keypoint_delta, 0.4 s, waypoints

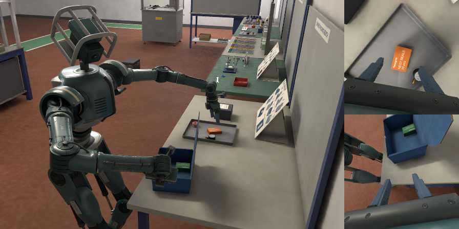R -29 727 970, -1 75 66, 99 10 -11, 50. L 271 804 1679, 19 98 3, 22 -1 -97, 83. Base. Camera 903, 1 42 91, 100 -1 0

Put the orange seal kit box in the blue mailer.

R500500500 L504576498496500499499499500 B500500500
